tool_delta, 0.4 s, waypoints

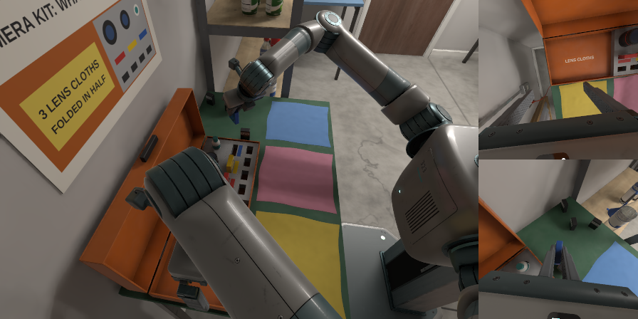R -33 575 720, -28 82 50, 87 0 49, 15. L -62 484 153, 0 100 0, 16 0 99, 128. Base. Camera 1503, -1 76 65, 100 2 0

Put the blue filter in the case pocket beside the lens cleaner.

R442464459465500549498 L500499500500500500500 B500500500
